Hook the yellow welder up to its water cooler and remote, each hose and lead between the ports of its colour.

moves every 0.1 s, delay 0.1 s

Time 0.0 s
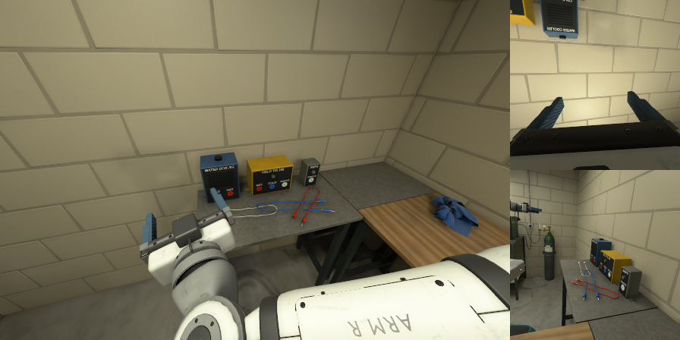C533 R461558312453507588413511452110e578527261

hold
B504500500
B515500500
B525500500
B529500500
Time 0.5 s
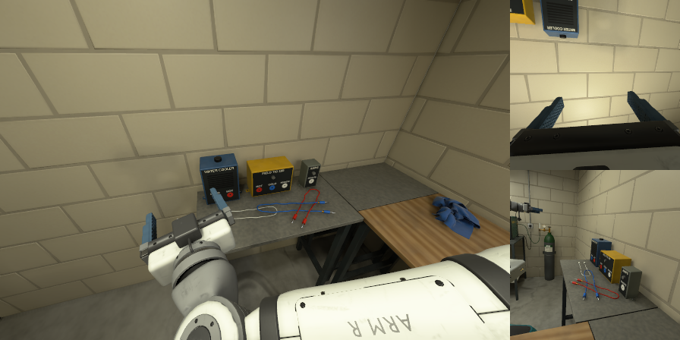C533 R461558312453507588413511452110e578527261

B525500500
B514500500
hold
hold
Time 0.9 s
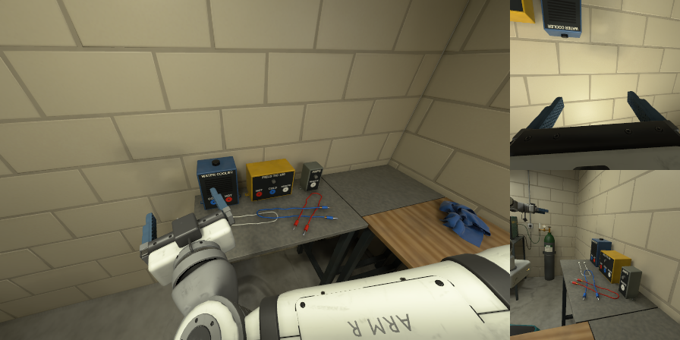C533 R461558312453507588413511452110e578527260

hold
hold
hold
hold
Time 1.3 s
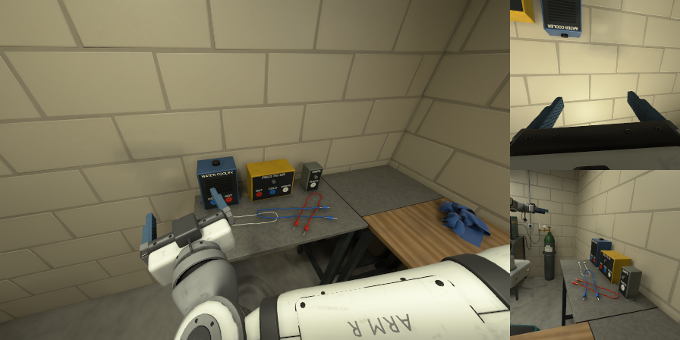C533 R461558312453507588413511452110e578527261

hold
hold
R500504500e500504500
R500511500e500512500
R500519500e500519500
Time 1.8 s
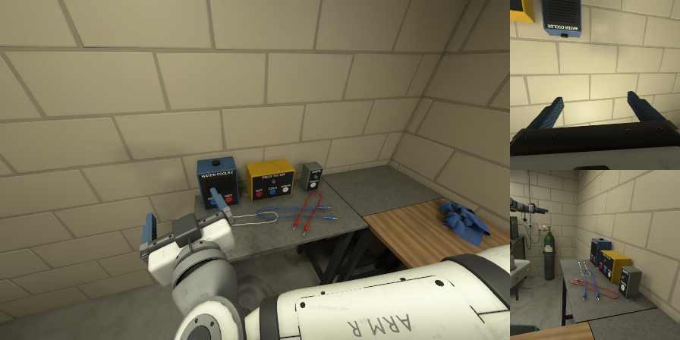C533 R461558312453507588413511452110e578527261

R500524500e499521500
R500525500e498521500
R500522500e499521500
R500516500e502522500
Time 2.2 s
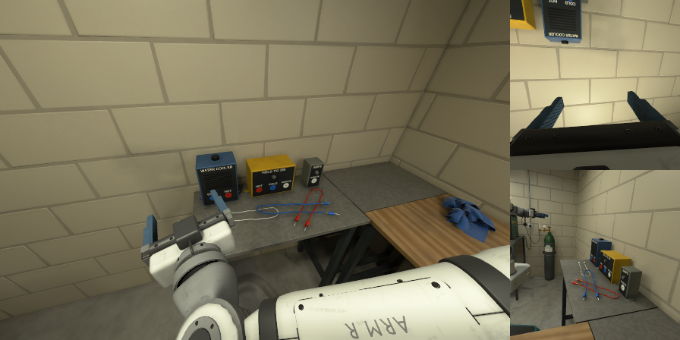C533 R461559312453507588413511452110e578527261

R500507500e502514500
hold
hold
hold
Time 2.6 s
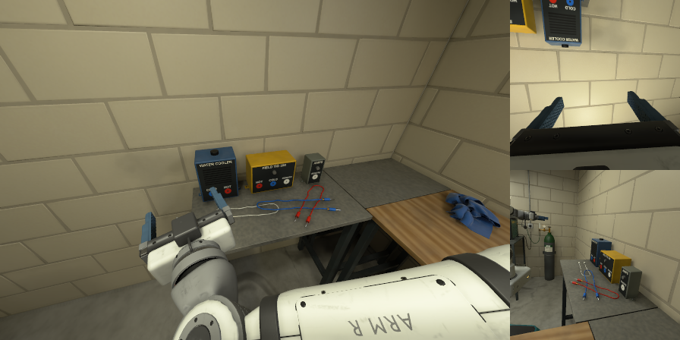C533 R461558312453507588413511452110e578527261

hold
R500508509495505499495
R500516519490510498485
R500525528483516497500
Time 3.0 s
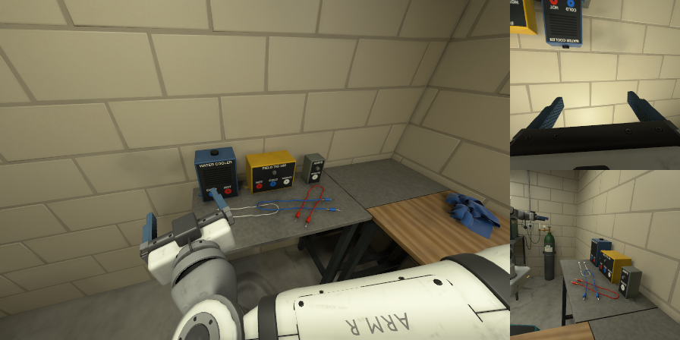C533 R461560315457512590411510456110e574525259

R502531533478521497480
R503535533476523498500
R503537531476523499488
R503536529475523501500
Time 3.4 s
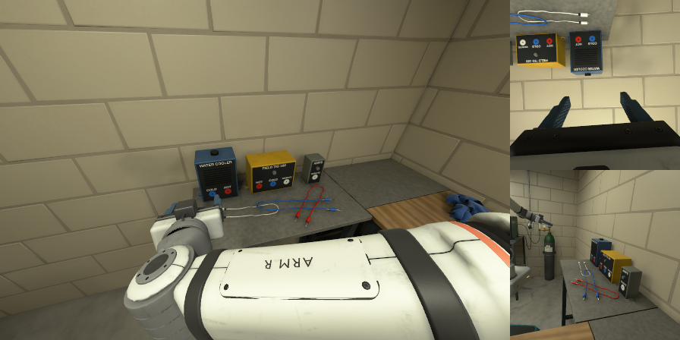C533 R462573328485542590402503482081e555519256

R502536527475523503489
R501536525476523505500
R500536524477523506489
R499535524477523508500
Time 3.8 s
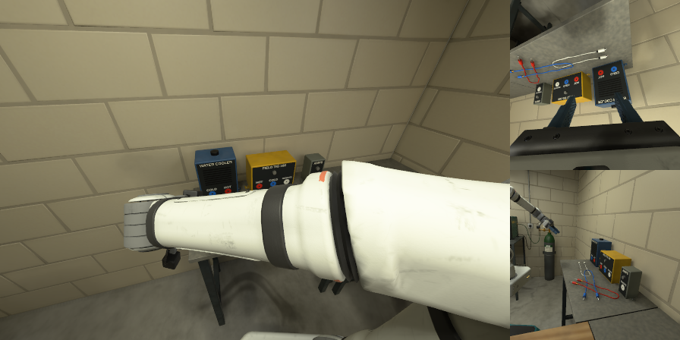C533 R463587338508568573401498512066e539517259

R497535524478523509489
R495535526479523511500
R493535528479523513489
R493535531481523515500
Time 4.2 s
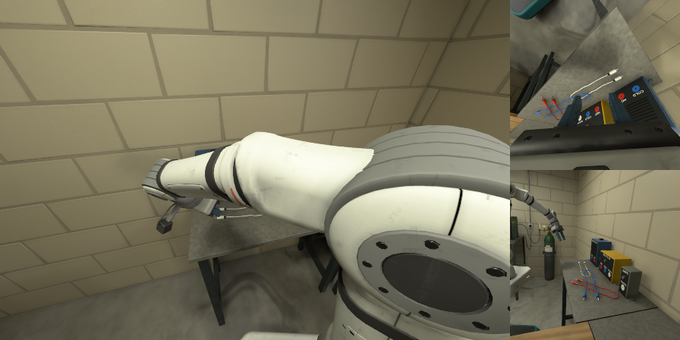C533 R462604351517591538414495550042e519520275

R493535533482523515497
R493535537483523516500
R493535542485524517500
R496535546487524518500
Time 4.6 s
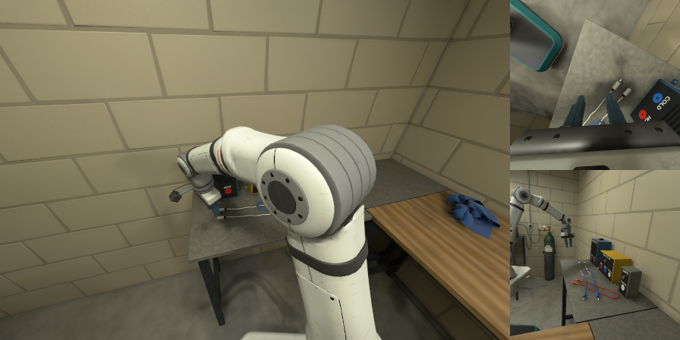C533 R459619366503600508438496578034e510527295

R499535549488524519500
R503535551490524519500
R506532551492523518500
R508525542494518515500
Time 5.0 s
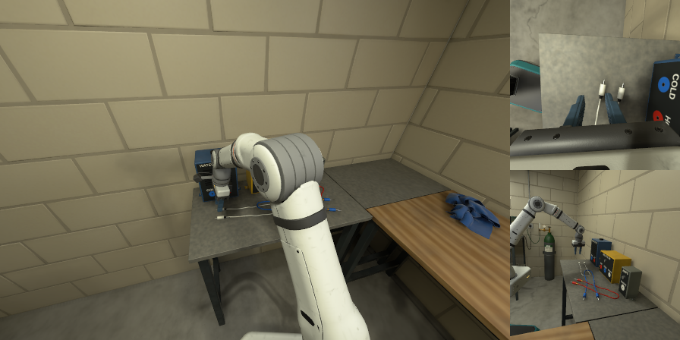C533 R459634387476597495470498595034e510538316

R507518531497512510500
R504509515499506505500
R501502504
hold
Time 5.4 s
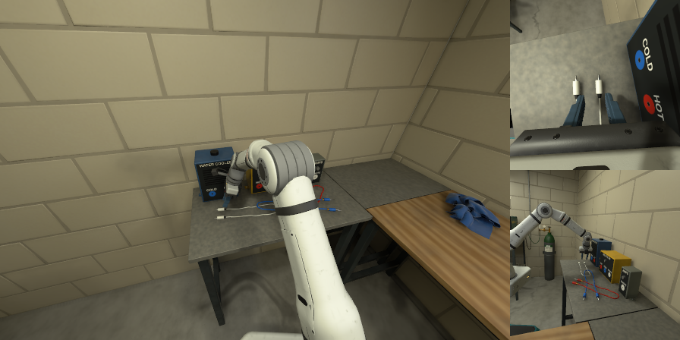C533 R461641398464593494485500599034e512543323

hold
R496506500500501500500
R492512501500502500500
R488520503500502500500
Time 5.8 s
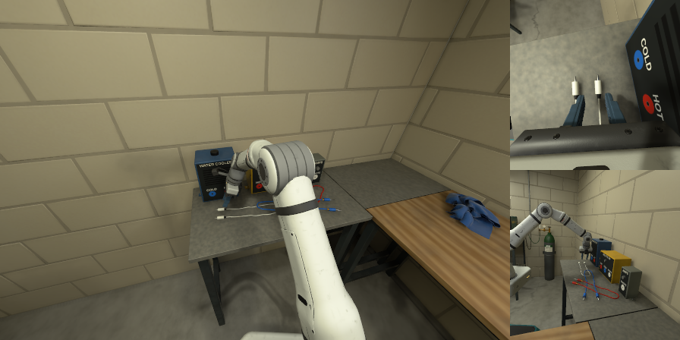C533 R460642398463593495487500599034e511544324

R487523503500502500500
R491522502
R496518501
R499513500
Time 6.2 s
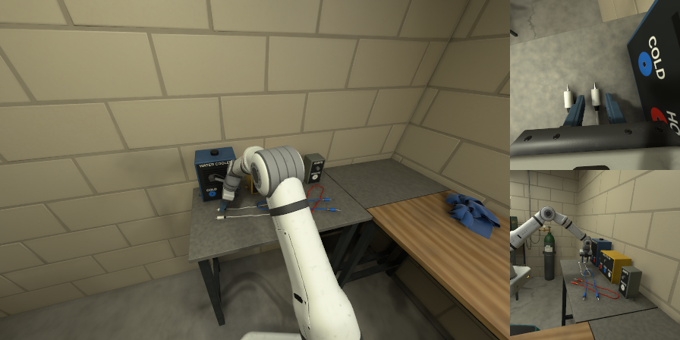C533 R456652399463593496489500599034e508549328

R500509500
R500504500
hold
R500504500500500500466
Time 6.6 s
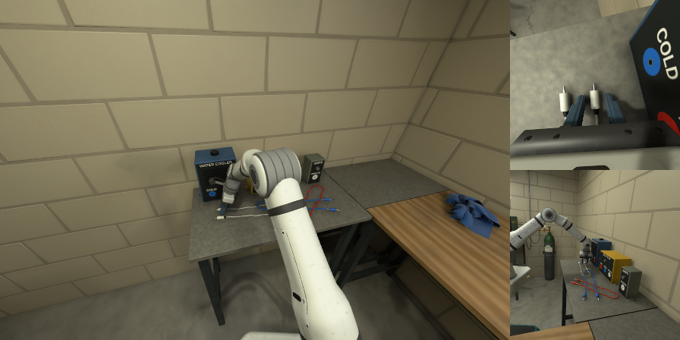C533 R455654399463593496489500599034e507550329

hold
hold
hold
hold
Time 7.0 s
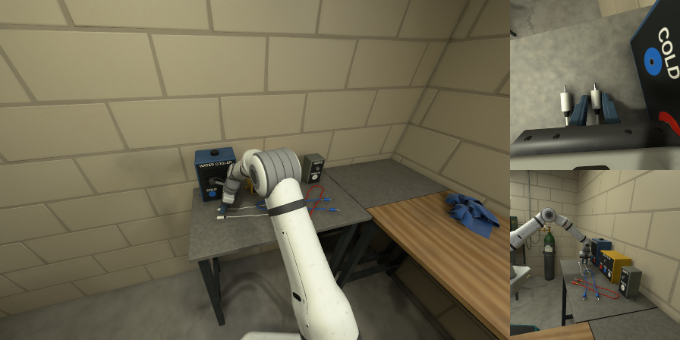C533 R456654399463593495489500599016e507550329

hold
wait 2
R504493502500501500500
R510480503500502500500
R516461503501503500500
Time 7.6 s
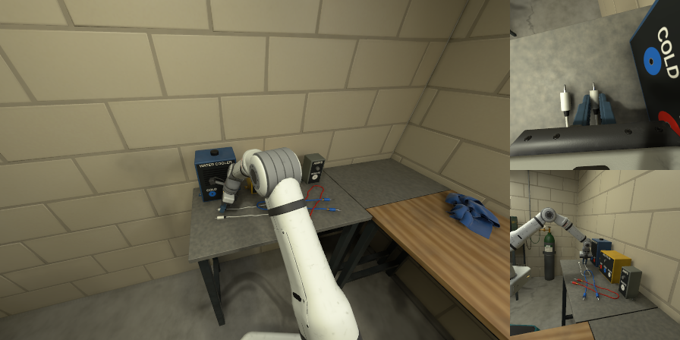C533 R457652399463593496490500599014e509548327

R522451503501505500500
R530451506500509500500
R540458509499513500500
R549471511499519500500
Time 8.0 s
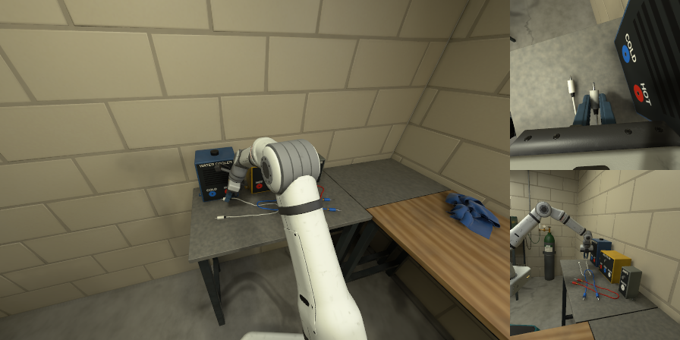C533 R465635401463593500498499600014e515541322

R556483512500524500500
R560492513500526499500
R563497514500528499500
R563500514500528500500
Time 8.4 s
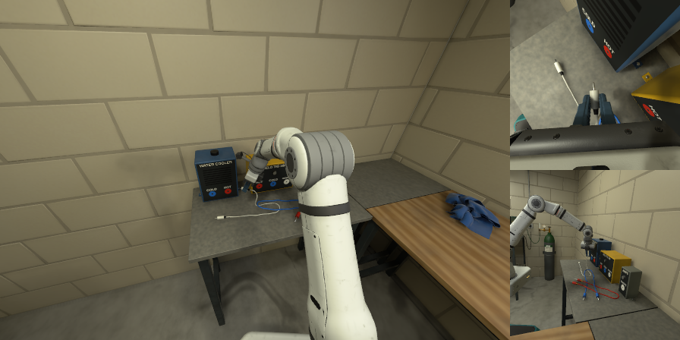C533 R492626407465593513535500594014e528534315

R563501514500528500500
R563500514500528499500
R563502514500529499500
R559509516500529499500
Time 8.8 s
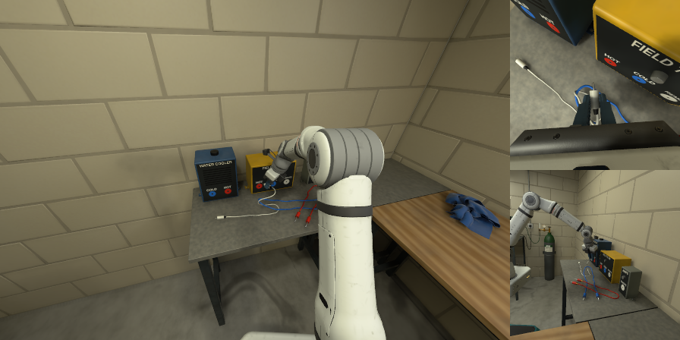C533 R519626413473593526570500571014e536532313

R554519519500528500500
R544529522500525500500
R535534522500522499500
R523531519500517499500
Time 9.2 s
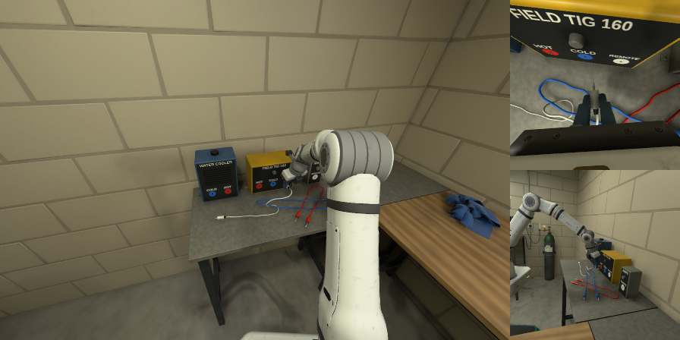C533 R538634420483593533590501543014e541536318

R514523514500512500500
R506512506500506500500
R502504502
hold
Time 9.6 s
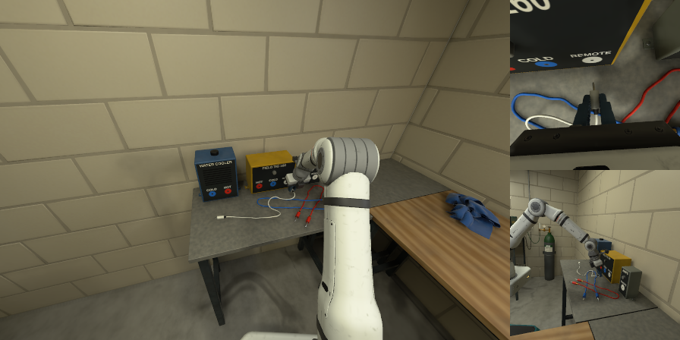C533 R546644426490593535597501525014e543541325

hold
hold
hold
hold
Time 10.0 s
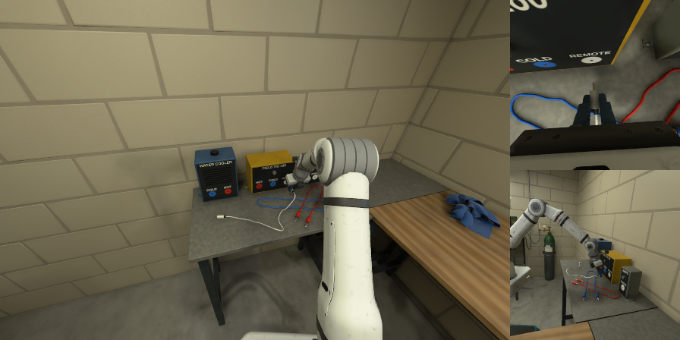C533 R546644426491593536597500525014e543541325

hold
R499499501
R498499507
R497499513500501500500
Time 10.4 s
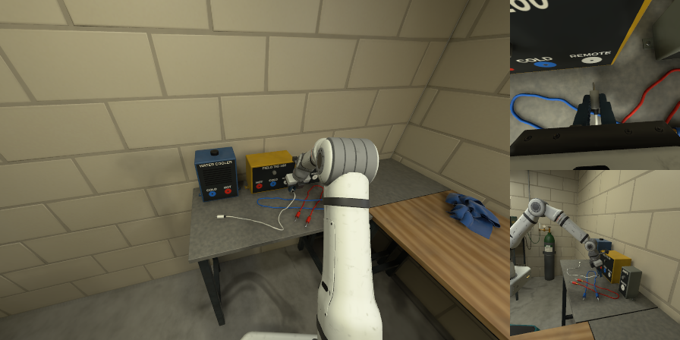C533 R545644427490593536597500525014e543542326

R496500517
R496499517
R497500513
R498499510
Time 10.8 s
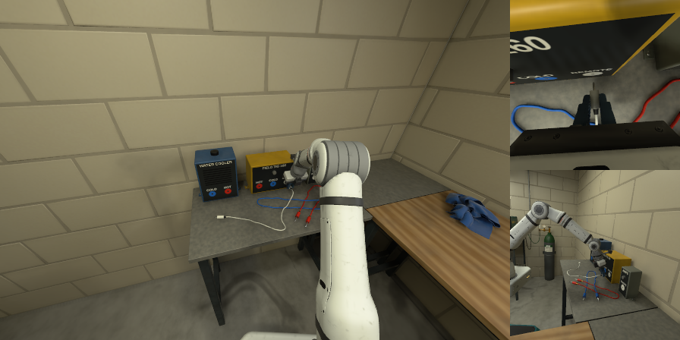C533 R544644432491593535597500524014e542545330

R498499508
R498499509
R497500512502500500500
R497501514503500500500
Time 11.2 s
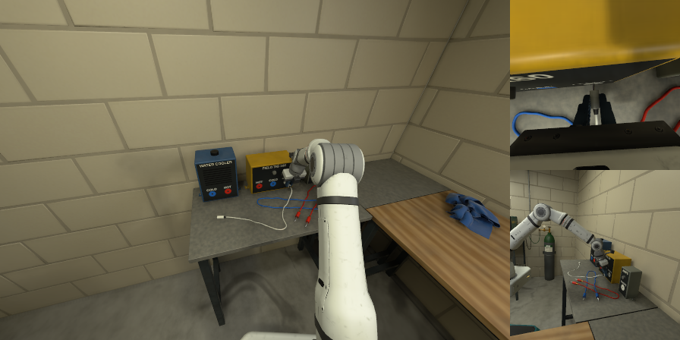C533 R543644437491593535597500524014e542548333

R497500515503500500500
R496500517504500501500
hold
R496500516
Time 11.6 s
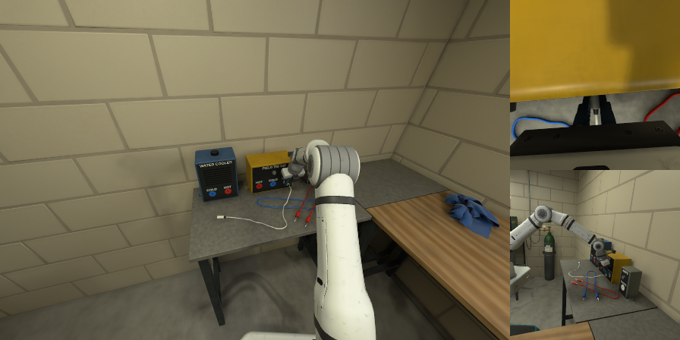C533 R542644440490593536597500525014e541550336

hold
hold
R497500510503501500500
R498500505502501500500
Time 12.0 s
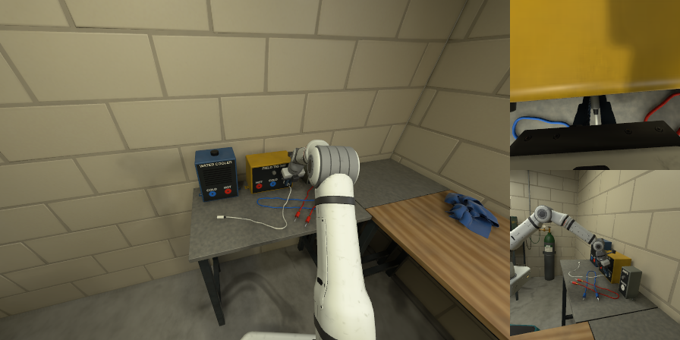C533 R542644440491593536597500525014e541550335

R499500502501501500500
R500500499499501500500
R500500498
hold
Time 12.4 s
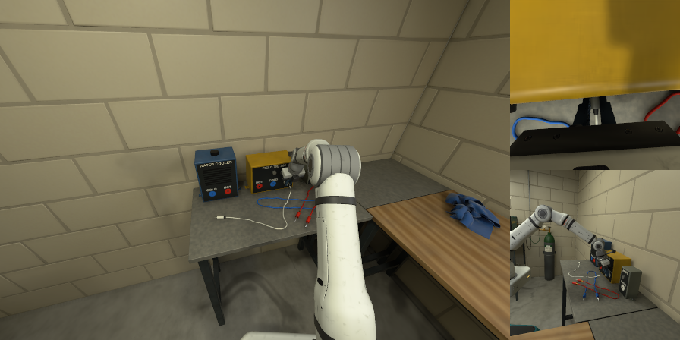C533 R542644438491593535597500524014e541549333

hold
R500500498499500500520
hold
hold
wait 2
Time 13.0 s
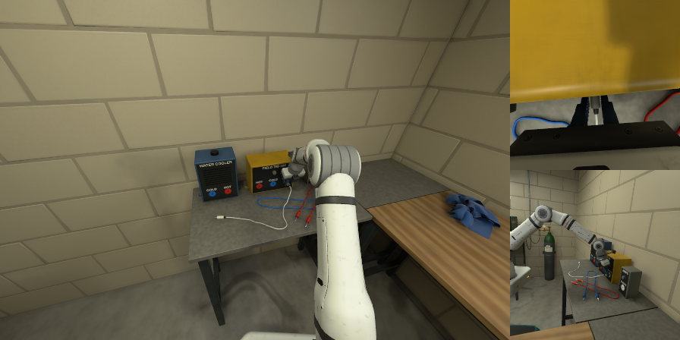C533 R542644438491593535597500524024e541549333

hold
hold
hold
R499492494501498500500
R495482486501496500500
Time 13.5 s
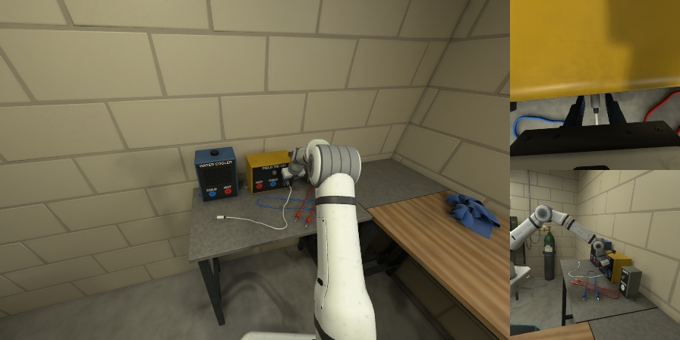C533 R542644438491593535597500524034e541549333

R486474476500492500500
R474473470500486500500
R461482468500480500500
R451493469500476500500
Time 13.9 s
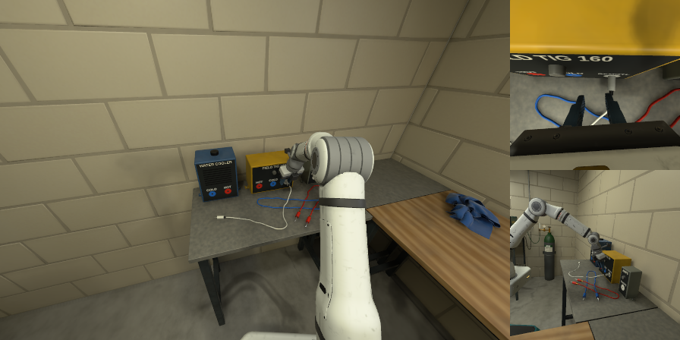C533 R534633427485593534592500539034e539540324

R445500470500475500500
R444502471500474500500
R445501470500474501500
R445502470500474501500
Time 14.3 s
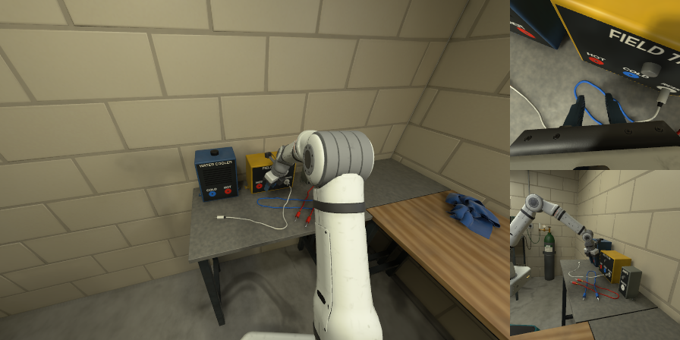C533 R508633413473593525568500574034e531534316

R445502470500473501500
R445503470500473501500
R446506470500474501500
R447509471500474501500
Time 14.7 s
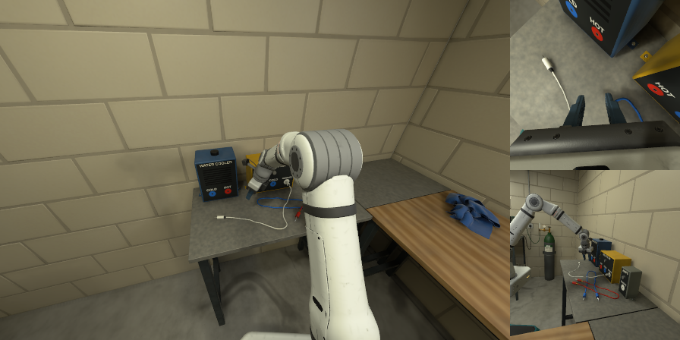C533 R488634402465593515539500592034e526533314

R449513471500474501500
R453517474500476501500
R463517479500481501500
R475513485500486501500
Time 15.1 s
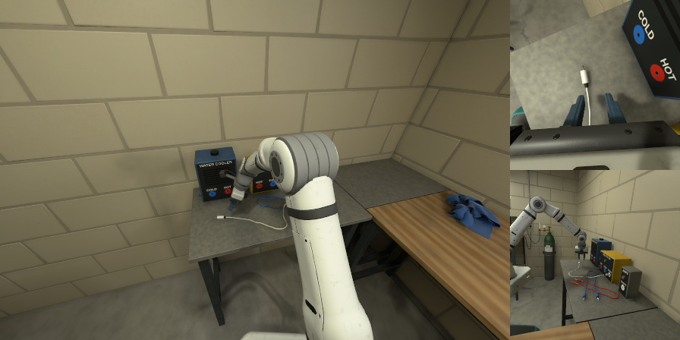C533 R466641389461592501501500600034e516536315

R488507492500492500500
hold
hold
hold
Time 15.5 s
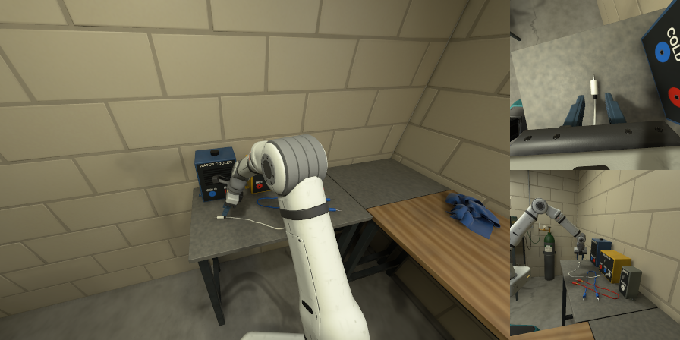C533 R462643387461592498493500600034e514537316

hold
R496504500500501500500
R492510499
R488516498500502500500
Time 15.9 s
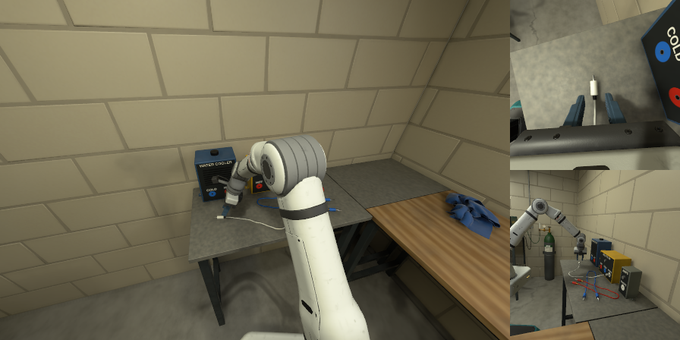C533 R461645387461592498494500600034e513538317

R488519498
R491517499500501500500
R496515500
R499511500
